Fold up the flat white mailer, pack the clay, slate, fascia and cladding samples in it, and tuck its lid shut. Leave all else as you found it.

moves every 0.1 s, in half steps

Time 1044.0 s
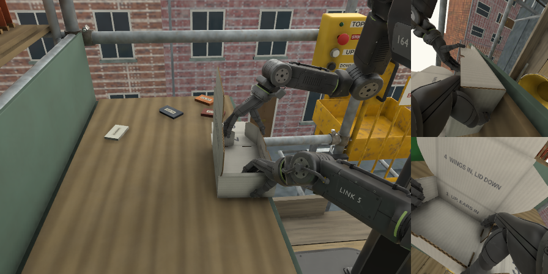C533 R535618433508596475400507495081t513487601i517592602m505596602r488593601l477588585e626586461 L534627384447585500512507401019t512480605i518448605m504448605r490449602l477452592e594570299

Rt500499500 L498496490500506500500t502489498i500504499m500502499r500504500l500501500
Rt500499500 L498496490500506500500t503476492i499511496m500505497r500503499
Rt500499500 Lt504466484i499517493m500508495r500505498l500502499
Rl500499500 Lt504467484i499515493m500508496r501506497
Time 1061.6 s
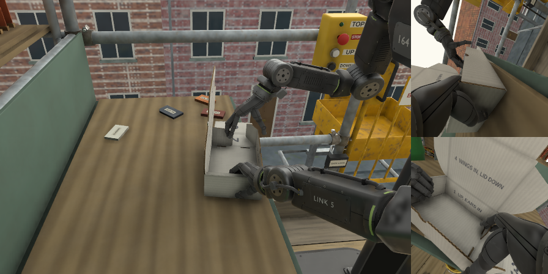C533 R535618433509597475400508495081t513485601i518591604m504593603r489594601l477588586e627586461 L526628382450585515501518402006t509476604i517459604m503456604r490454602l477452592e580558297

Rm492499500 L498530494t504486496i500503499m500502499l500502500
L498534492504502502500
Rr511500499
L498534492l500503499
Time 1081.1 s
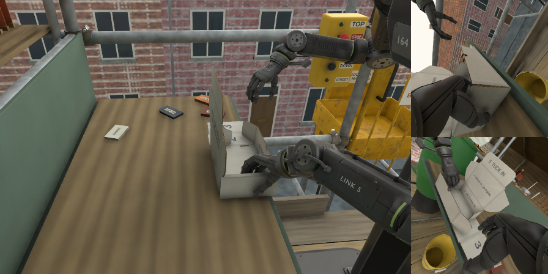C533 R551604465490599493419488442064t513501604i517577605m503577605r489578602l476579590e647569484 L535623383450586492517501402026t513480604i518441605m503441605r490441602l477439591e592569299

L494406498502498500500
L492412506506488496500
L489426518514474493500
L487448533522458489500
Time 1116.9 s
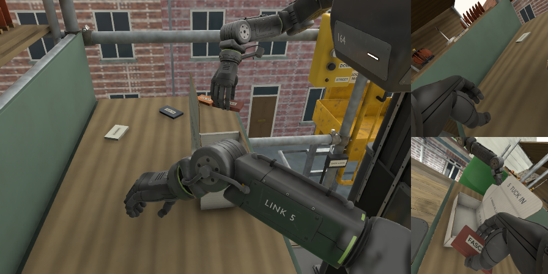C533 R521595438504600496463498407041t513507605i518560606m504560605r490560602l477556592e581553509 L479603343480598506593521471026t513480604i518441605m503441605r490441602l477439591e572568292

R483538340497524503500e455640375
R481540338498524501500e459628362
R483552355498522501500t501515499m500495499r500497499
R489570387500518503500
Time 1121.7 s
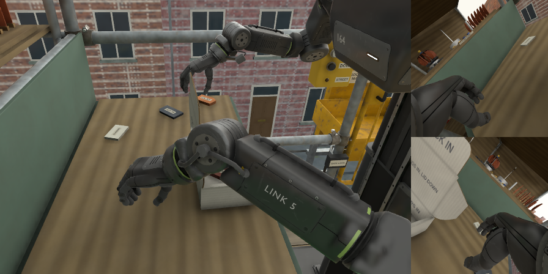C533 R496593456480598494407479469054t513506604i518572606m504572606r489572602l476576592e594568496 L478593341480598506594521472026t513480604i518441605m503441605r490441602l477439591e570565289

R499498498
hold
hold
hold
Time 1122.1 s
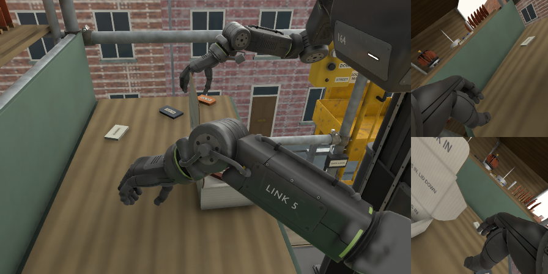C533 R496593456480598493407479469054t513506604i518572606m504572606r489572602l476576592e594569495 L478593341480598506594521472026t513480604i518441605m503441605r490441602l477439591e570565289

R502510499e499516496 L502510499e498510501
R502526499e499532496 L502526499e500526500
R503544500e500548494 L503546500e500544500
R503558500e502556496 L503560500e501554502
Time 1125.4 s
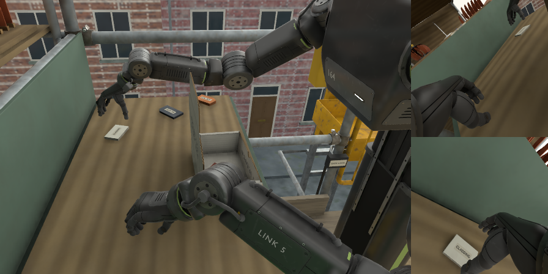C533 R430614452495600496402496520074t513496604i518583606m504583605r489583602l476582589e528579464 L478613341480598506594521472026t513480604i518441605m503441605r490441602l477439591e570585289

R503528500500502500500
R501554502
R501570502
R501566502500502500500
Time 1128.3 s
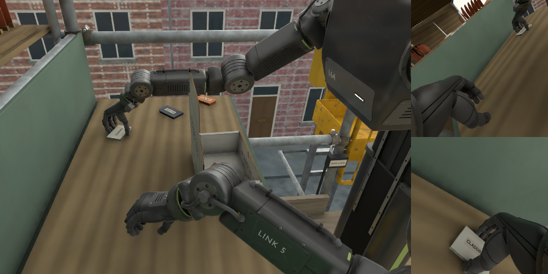C533 R429630452496600496402497521049t512500604i518561606m504563606r489559603l477557592e529581460 L478613341480598506594521472026t513480604i518441605m503441605r490441602l477439591e570585289

Rm500494500l500495500
Rm500494499l500494500
Rm500493499l500495500
Rl500494500
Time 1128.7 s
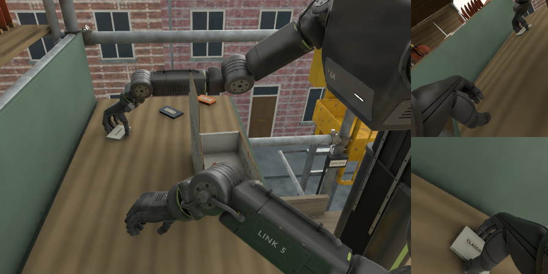C533 R429630452495600496402496521048t512500604i518562606m504560606r489560603l477551592e529581460 L478613341480598506594521472026t513480604i518441605m503441605r490441602l477439591e570585289

Rt500505500i500498499m500499499r500499499l500505500
Rt501510501i500495499m500498499r500498499l500507500
Rt501515501i500493499m500496499
Rt501516500
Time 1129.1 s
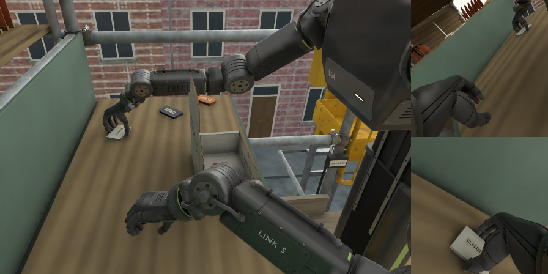C533 R429630452496600496402497521046t512501605i518560605m504560605r489560602l477555592e529581460 L478613341480598506594521472026t513480604i518441605m503441605r490441602l477439591e570585289

R503492500
R501470502
R504442502t500514500i500493499
R507416502501498502500m500495498
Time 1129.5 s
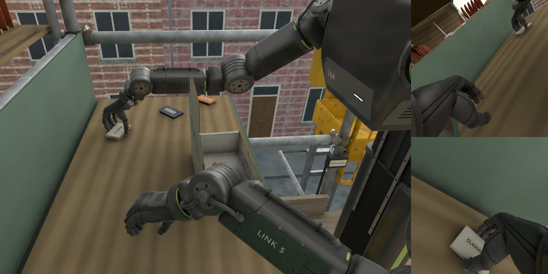C533 R429626453496600496402497522046t513503605i518561606m503560606r489560602l477556592e529581461 L478613341480598506594521472026t513480604i518441605m503441605r490441602l477439591e570585289

R528408505503486503500
R561412514505468506500
R597428523511448509500
R627444529513434512500
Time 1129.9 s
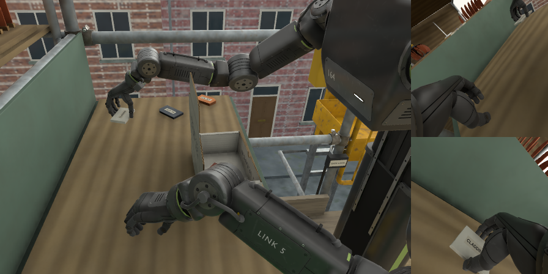C533 R435614454494600497401494512046t513502605i518561606m503560605r489560602l477556592e536584471 L478613341480598506594521472026t513480604i518441605m503441605r490441602l477439591e570585289

R644456531515424511500e619504632
R651464530516420513500
R652466529517418511500
R651466530517420511500
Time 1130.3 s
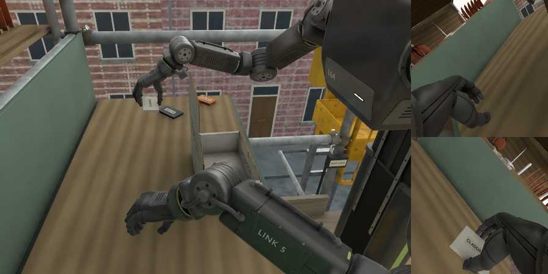C533 R457606460486599502405487470046t513502605i518561606m503560605r489560602l477556592e556583493 L478613341480598506594521472026t513480604i518441605m503441605r490441602l477439591e570585289

R651466530515420511500t498514500m500496499
R651466530515420511500e622410596
R649464529515418511500e620418571
R648464527516418513500e617448540
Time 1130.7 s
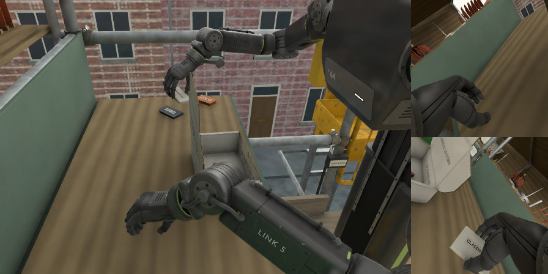C533 R484600466476597503433486427046t512502605i518560606m503560605r489560602l477556592e577570510 L478613341480598506594521472026t513480604i518441605m503441605r490441602l477439591e570585289

R648464527516418513500e612480513
R649464531516420513500e610500494
R638470512515430508500e594486497
R614482475511446501500e565476503
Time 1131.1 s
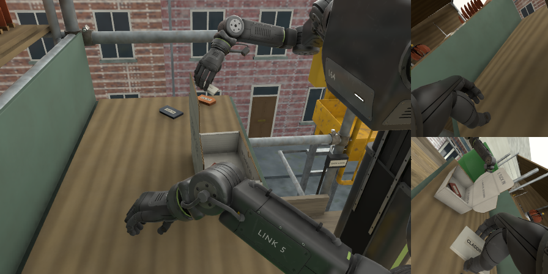C533 R505595470468595499468489406046t512502605i518560606m503560605r489560602l477556592e596568511 L478613341480598506594521472026t513480604i518441605m503441605r490441602l477439591e570585289

R580496425505472491500e520470512
R542512382499498483500e473478515
R514520355494516477500t501514500i499493498e427474522
R499524347492524475500e389466523
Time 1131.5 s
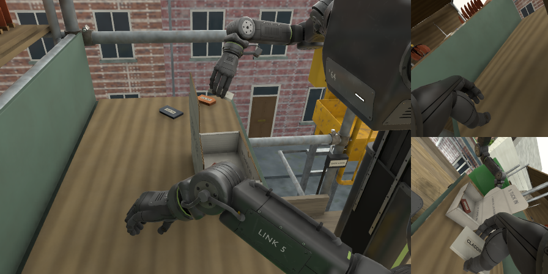C533 R517596455475597498480493402046t512502605i518560606m503560605r489560602l477556592e595564513 L478613341480598506594521472026t513480604i518441605m503441605r490441602l477439591e570585289

R496522349492526478500e373482510
R498522358492528478500e377530481
R498522361493528480500e391592442
R496522355492528478500e398630403
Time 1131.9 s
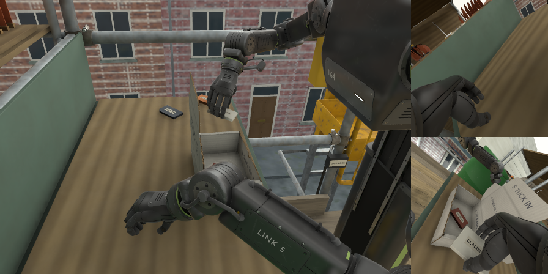C533 R517600434486599498466494406046t512502605i517560605m503560605r489560602l477556592e575567511 L478613341480598506594521472026t513480604i518441605m503441605r490441602l477439591e570585289

R494524343492528478500e391620385
R493534346492528478500e392588390
R494548362493524482500e404554408
R497572403495518488500e444528443
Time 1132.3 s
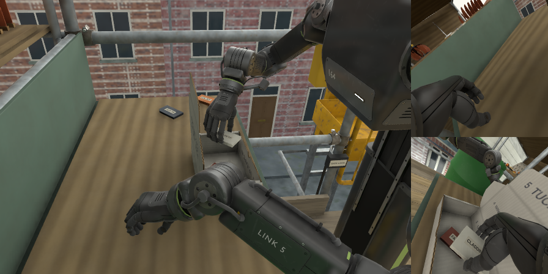C533 R516606407500600495449496414046t512502605i517560605m503560605r489560602l477556592e558584494 L478613341480598506594521472026t513480604i518441605m503441605r490441602l477439591e570585289

R500590448e487518472
R503592482
R503582497
R501562502
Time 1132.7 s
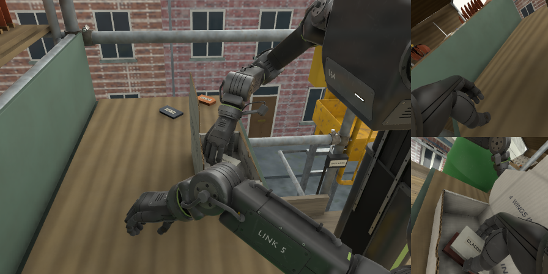C533 R516618400503600494446497416046t512502605i517560605m503560605r489560602l477556592e558587490 L478613341480598506594521472026t513480604i518441605m503441605r490441602l477439591e570585289

R501544502
R500526500
R503512500
Rt499514500
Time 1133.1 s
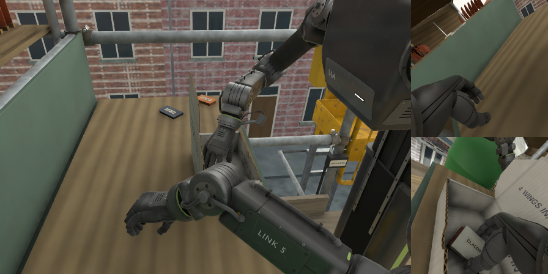C533 R516626400502600494446496416046t512502605i517560605m503560605r489560602l477556592e560588490 L478613341480598506594521472026t513480604i518441605m503441605r490441602l477439591e570585289

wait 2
Rt500511500i500495499m500497499r500499500
Rt500504500i500498500m500499500
Rt500499500i500501500m500501500r500501500
Rt500499500i500501500m500501500l500502500
Rt500498500i500502500m500502500r500502500l500503500
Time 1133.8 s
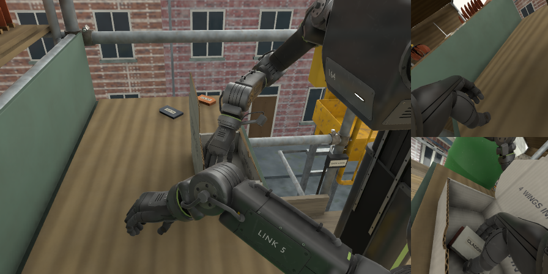C533 R516626400502600494446496416050t512500604i517562605m503562606r489561602l477558592e560588490 L478613341480598506594521472026t513480604i518441605m503441605r490441602l477439591e570585289

Rt500498500i500502500m500503500r500503500l500503500
Rt500496500i500506500m500506500r500506500l500506500
Rt501497500i500511500m500511500r500511500l500511500
Rt501500500i500510500m500511500r500512500l500515500
Rt501503500i500507500l500513499
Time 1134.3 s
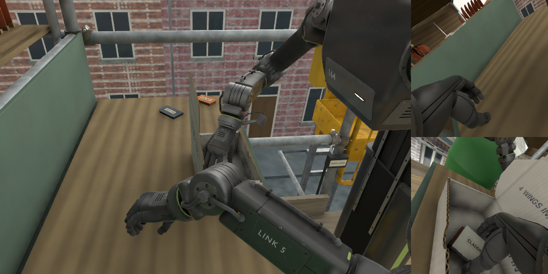C533 R516626400502600494446496416063t512497604i517572605m503572606r489572602l477570592e560588490 L478613341480598506594521472026t513480604i518441605m503441605r490441602l477439591e570585289

R501496502t500504500
R501468502t500504500
R500434500t500504500
R501402502500498500500
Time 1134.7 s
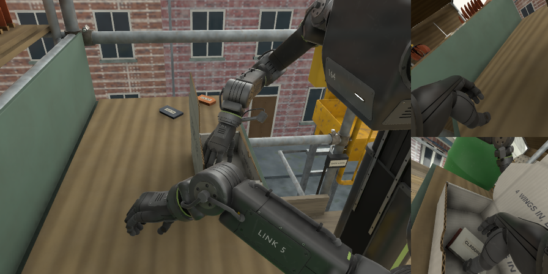C533 R516622400502600494446496416061t513502604i517575605m503575606r489576602l477577591e559587490 L478613341480598506594521472026t513480604i518441605m503441605r490441602l477439591e570585289

R501384510500496500500
R505394546500488500500
R508414587500476500500
R515438626500466500500
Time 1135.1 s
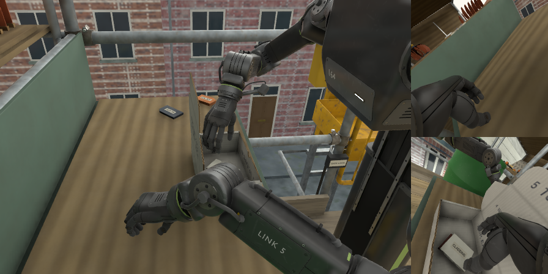C533 R516606404502600494449496414060t513503604i517575605m503576606r489576602l477577591e555578496 L478613341480598506594521472026t513480604i518441605m503441605r490441602l477439591e570585289

R515452649499460498500
R516458659499458498500
R513460662499456498500
R509460660500458500500
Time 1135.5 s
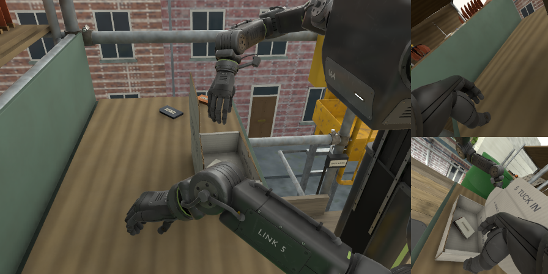C533 R519598431504600495473496404060t513503604i517575605m503576606r489576602l477577591e566551515 L478613341480598506594521472026t513480604i518441605m503441605r490441602l477439591e570585289

R500464659500462500500
R468486645500484500500
R432510630500508500500
R401534615501530502500
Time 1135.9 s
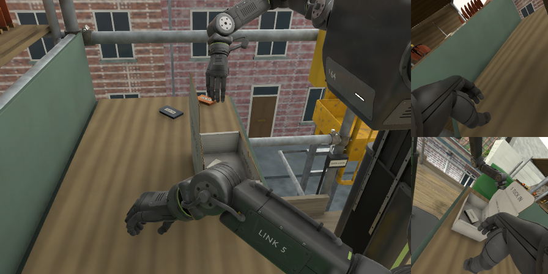C533 R515595455505600495485496401060t513503604i517575605m503576606r489576602l477577591e572529519 L478613341480598506594521472026t513480604i518441605m503441605r490441602l477439591e570585289

R386548606501542502500
R379556602501546502500
R378558597503548500500
R378558597503548500500
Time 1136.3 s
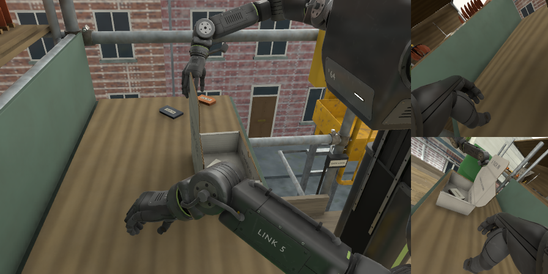C533 R495603472504600493462495407060t513503604i517575605m503576606r489576602l477577591e568542518 L478613341480598506594521472026t513480604i518441605m503441605r490441602l477439591e570585289

R378558594503548500500
R389554585503546500500
R406546574503540500500
R437532550504528502500
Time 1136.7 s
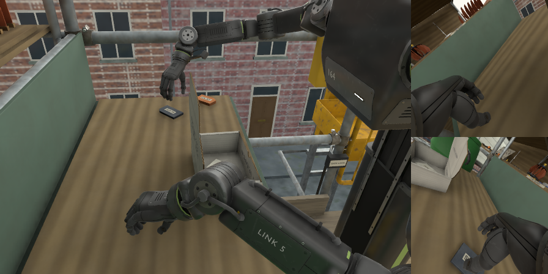C533 R476611486503600493440496420060t513503604i517575605m503576606r489576602l477577591e560557511 L478613341480598506594521472026t513480604i518441605m503441605r490441602l477439591e570585289

hold
hold
R498502501501502502500
hold
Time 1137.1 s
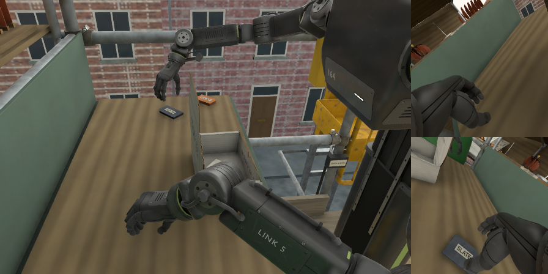C533 R472614489502600494435497424060t513503604i517575605m503576606r489576602l477577591e557559509 L478613341480598506594521472026t513480604i518441605m503441605r490441602l477439591e570585289

hold
hold
R500526500t500495500i500505500m500505500r501505500l500504498
R498552501t500492500i500508500m500508500r501508500l500507497
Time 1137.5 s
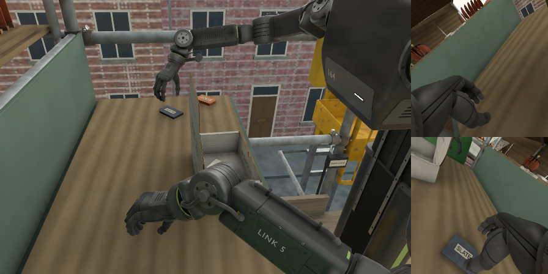C533 R472615489502600494435496424062t513502604i517576606m503577606r489577602l477578591e557560509 L478613341480598506594521472026t513480604i518441605m503441605r490441602l477439591e570585289

R498568501
R500566500501502502500
R501558502
R503550500
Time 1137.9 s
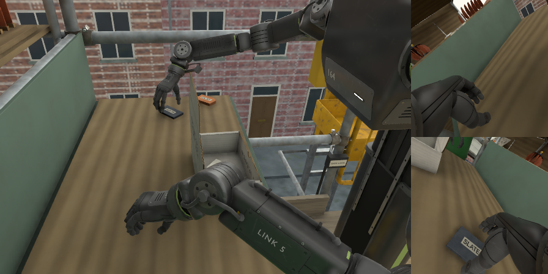C533 R471626490502600494435496424076t513495604i517583605m503583606r490584602l477584588e555566506 L478613341480598506594521472026t513480604i518441605m503441605r490441602l477439591e570585289

R503532497
R503516497500500500500
R502504499
hold
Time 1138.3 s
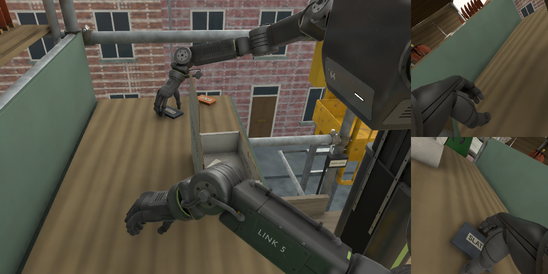C533 R471630490502600494435496424076t512495604i517583605m503583606r490584602l477584588e554568504 L478613341480598506594521472026t513480604i518441605m503441605r490441602l477439591e570585289

hold
hold
Rt500506500i500495500m500496500r500495500l500496502
hold
Ri500496500m500496500r500495500l500496502
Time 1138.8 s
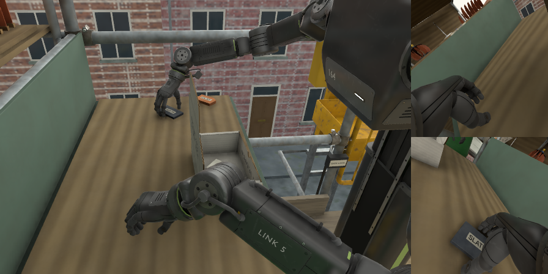C533 R471630490502600494435497424072t513496604i517579606m503581605r490580602l477581589e554568504 L478613341480598506594521472026t513480604i518441605m503441605r490441602l477439591e570585289

Rt500508501i500496500m500495500r500495500l500496502
Ri500496500m500495500r500495500l500496502
Rt500508501i500496500m500495500r500495500l500496501
Ri500496500m500495500r500495500l500495501
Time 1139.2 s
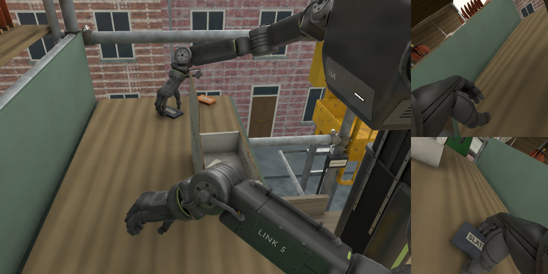C533 R471630490502600494435497424065t513498604i517574605m503576605r490573602l477574592e554568504 L478613341480598506594521472026t513480604i518441605m503441605r490441602l477439591e570585289

Ri500496500m500495500r499495500l500495500
Ri500496500m500495500r499495500l499498499
Ri500496500m500495500r500495500
Rt500502500i501495500m500495500r500495500
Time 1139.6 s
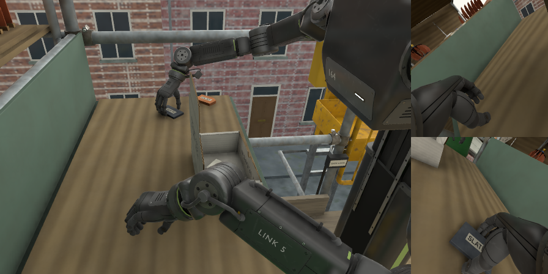C533 R471630490502600494435497424060t513498604i517570605m503572605r489569602l477569592e554568504 L478613341480598506594521472026t513480604i518441605m503441605r490441602l477439591e570585289

Ri501495500m500495500r500495500l500498499
Ri500495500m500495500r500495500l500495500
Ri500495500m500495500r500495500l500494500
Ri500494500m500495500r500495500l500494500
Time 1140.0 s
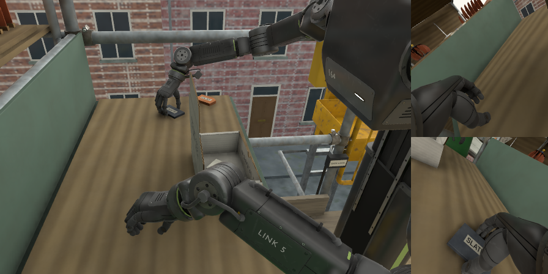C533 R471630490502600494435496424055t513498604i518563606m503568606r489562602l477565591e554568504 L478613341480598506594521472026t513480604i518441605m503441605r490441602l477439591e570585289

Ri500494500m500494500r500495500l500494500
Ri500494500r500495500l500494500
Ri500500499m500494500r500495500l500495500
Rm500494499r500500499l500495500
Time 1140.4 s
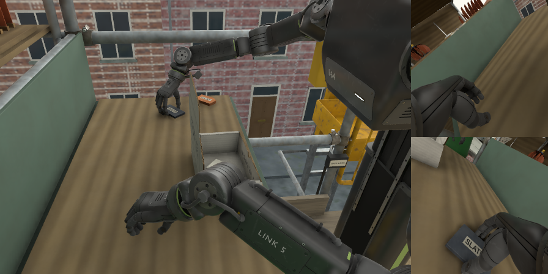C533 R471630490501600494435496424053t513498604i518560606m503566606r489558603l477558591e554568504 L478613341480598506594521472026t513480604i518441605m503441605r490441602l477439591e570585289

Rm500494499r500501500l500495500
Rm500494499l500495500
Ri500501500m500495500l500495500
Rm500498500l500495500
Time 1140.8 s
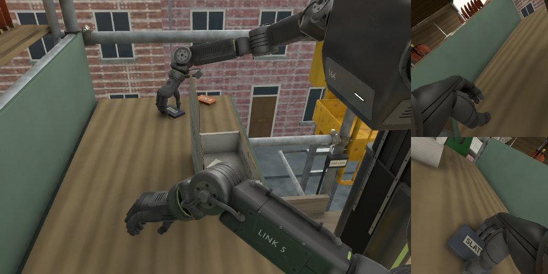C533 R471630490502600494435496424050t513499604i518562605m503560605r489560603l477551592e554568504 L478613341480598506594521472026t513480604i518441605m503441605r490441602l477439591e570585289

Rt500507501i500498500m501500500r500498499l500506500
Rt500513501i500496500m500499499
Rt500517500i500494499m500497499r501498499
R503490497
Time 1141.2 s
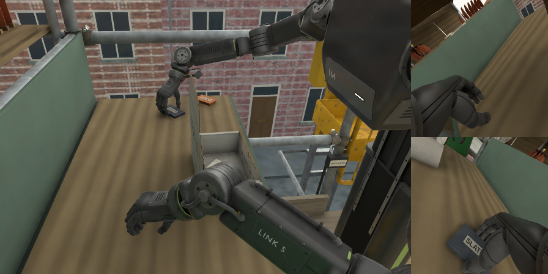C533 R471630490502600494435497424049t513500604i518561605m503561605r489559602l477557592e554568504 L478613341480598506594521472026t513480604i518441605m503441605r490441602l477439591e570585289

R503468497e502480514
R503442497i499494499m500496499
R506416498
R521406485500492500500
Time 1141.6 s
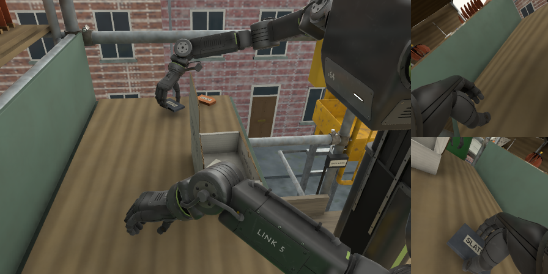C533 R471621490502600494435496424048t513501604i517562605m503561605r490560602l477558592e556563507 L478613341480598506594521472026t513480604i518441605m503441605r490441602l477439591e570585289

R547406463500482500500
R576416441500470500500
R602428422500462500500
R618438411499456498500
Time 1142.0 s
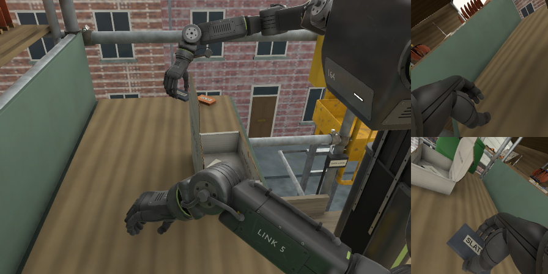C533 R483607481502600495448497415048t514501604i517562605m503561605r490560602l477558592e563553514 L478613341480598506594521472026t513480604i518441605m503441605r490441602l477439591e570585289

R626444405499452498500
R628446403499452498500
R628446403499452498500
R625448400497454497500
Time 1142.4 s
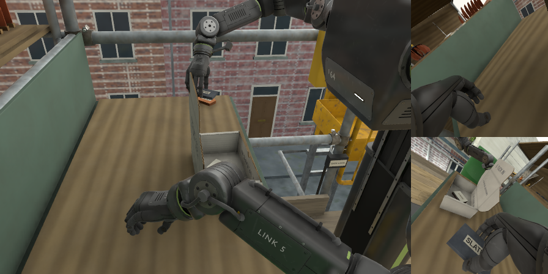C533 R504599465503600496472497404048t514501604i517562605m503561605r490560602l477558592e570536519 L478613341480598506594521472026t513480604i518441605m503441605r490441602l477439591e570585289

R623452394497456497500
R600470382
R563496366499496498500
R526518353499520498500t498514500i500493499m501495499r500498500e465650483
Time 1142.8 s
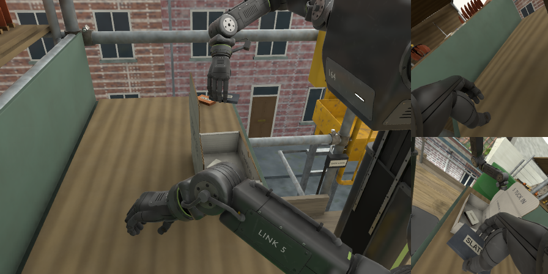C533 R519595446505600497485497401048t514501604i517562605m503561605r490560602l477558592e571531519 L478613341480598506594521472026t513480604i518441605m503441605r490441602l477439591e570585289

R502528344497536500500e449688462
R491532340498542501500e433692433
R487532336498546501500
R489534337498544501500
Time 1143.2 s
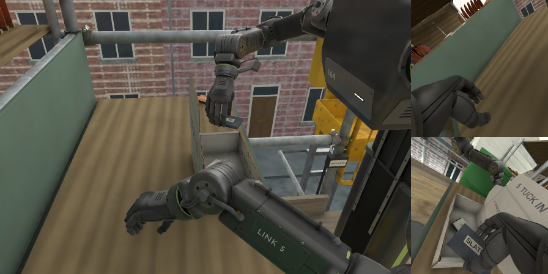C533 R518601420505600496463498407048t512501604i517562605m504561605r490561603l477558592e562562510 L478613341480598506594521472026t513480604i518441605m503441605r490441602l477439591e570585289

R488540343497544503500
R493558373498536504500e452606394
R497580419e485566432
R501590460e507536468
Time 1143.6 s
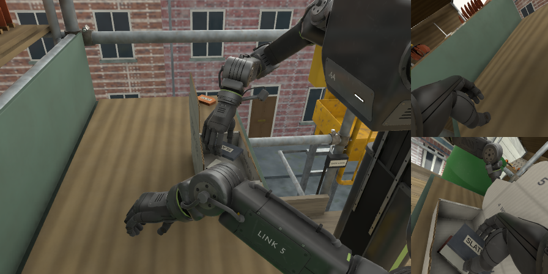C533 R516609402503600494447497415048t512501604i517562605m504561605r490561603l477558592e553582492 L478613341480598506594521472026t513480604i518441605m503441605r490441602l477439591e570585289

R505586488500504500500t501514500i500493499r500497499
R504570499
R504552502500500500500
R501532502
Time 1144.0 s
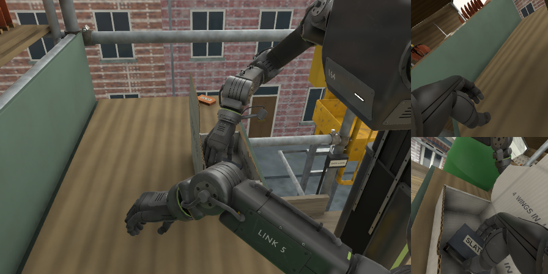C533 R516622400503600494446496416048t514501604i518562605m504561605r489560602l477558592e557586491 L478613341480598506594521472026t513480604i518441605m503441605r490441602l477439591e570585289

hold
R503506500
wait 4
Rt499507500i500497499m500497499r500499500
Rt500501500i500499500m500499500r500499500
Rt500499500i500501500m500501500r500501500l500501500
Rt500499500i500502500m500502500r500502500l500502500
Rt500498500i500502500m500503500r500503500l500503500
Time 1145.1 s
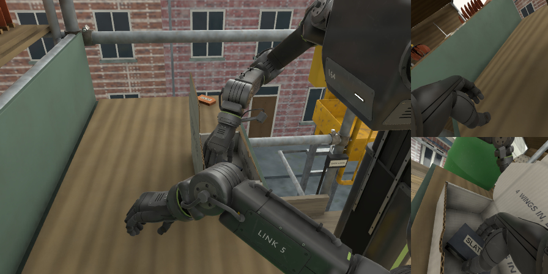C533 R516624400502600494446496416052t514499604i518564605m504563606r489562602l477560592e557586491 L478613341480598506594521472026t513480604i518441605m503441605r490441602l477439591e570585289

Rt500497500i500503500m500503500r500503500l500504500
Rt500496500i500510500m500510500r500510500l500508500
Rt499499500i500511500m500512500r500513500l500515500
Rt499502500l500514499
Rt499504501l500508499
